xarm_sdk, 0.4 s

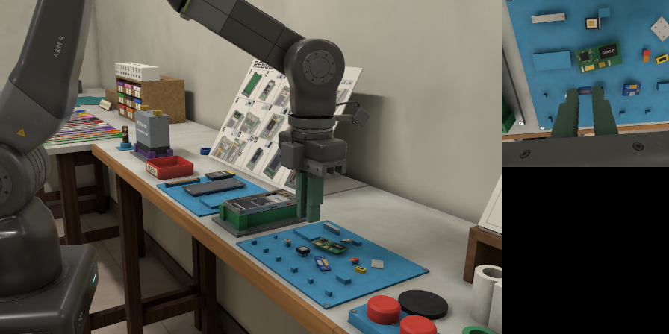R 532 -87 63, 0 0 -100, 39 -92 0, 13. Camera 340 -779 333, 14 95 -27, 99 -14 0
arm.set_servo_cartesian([531.6, -86.8, 63.3, 179.8, 0.1, 23.0])
arm.set_gripper_position(103)

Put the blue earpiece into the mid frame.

arm.set_servo_cartesian([533.9, 25.3, 66.0, 180.1, -0.1, 23.0])
arm.set_gripper_position(80)
